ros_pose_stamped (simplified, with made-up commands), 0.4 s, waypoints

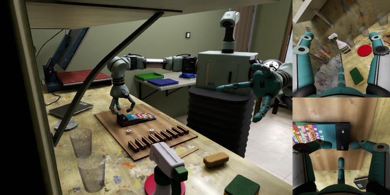R 504 -355 66, -2 3 -100, 58 -81 -4, 51, tips 0 -33 134, 29 16 134, -29 17 134. L 541 198 287, 91 -40 -8, -41 -90 -16, 142, tips 0 82 147, 71 -41 147, -71 -41 147. Base. Camera 1116 298 445, -74 -59 -32, -62 78 -1
right_pose: {position: {x: 0.5039, y: -0.3548, z: 0.0660}, orientation: {x: -0.952, y: -0.307, z: 0.007, w: 0.017}}
right_gripper: {position: 0.0506}
right_thumb: {thumb_x: 0.0000, thumb_y: -0.0335, thumb_z: 0.1337}
right_index: {index_x: 0.0289, index_y: 0.0165, index_z: 0.1339}
right_middle: {middle_x: -0.0287, middle_y: 0.0166, middle_z: 0.1337}
left_pose: {position: {x: 0.5407, y: 0.1976, z: 0.2873}, orientation: {x: 0.706, y: -0.207, z: 0.671, w: 0.086}}
left_gripper: {position: 0.1421}
left_thumb: {thumb_x: 0.0000, thumb_y: 0.0820, thumb_z: 0.1466}
left_index: {index_x: 0.0711, index_y: -0.0411, index_z: 0.1465}
left_middle: {middle_x: -0.0711, middle_y: -0.0410, middle_z: 0.1465}
base: {forward: 0.0000, left: 0.0000, turn_left: 0.000}

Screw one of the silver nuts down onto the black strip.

right_pose: {position: {x: 0.5044, y: -0.3551, z: 0.0686}, orientation: {x: -0.952, y: -0.307, z: 0.007, w: 0.017}}
right_gripper: {position: 0.0577}
right_thumb: {thumb_x: 0.0000, thumb_y: -0.0405, thumb_z: 0.1392}
right_index: {index_x: 0.0354, index_y: 0.0200, index_z: 0.1394}
right_middle: {middle_x: -0.0352, middle_y: 0.0201, middle_z: 0.1392}
left_pose: {position: {x: 0.5408, y: 0.1976, z: 0.2871}, orientation: {x: 0.706, y: -0.207, z: 0.672, w: 0.086}}
base: {forward: 0.0001, left: 0.0001, turn_left: 0.000}
